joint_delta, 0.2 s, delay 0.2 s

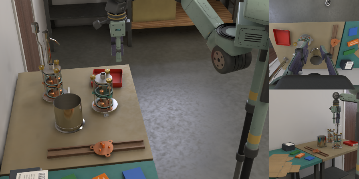R joints 52 115 -70 108 -60 99 42, 639 69 301, 0 0 -100, -35 94 0, 38. Torso joints 580. Base. Camera 267 1300 1026, 20 -80 -57, -97 -24 0

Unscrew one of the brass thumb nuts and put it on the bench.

R522487461474468487886500 B500500500
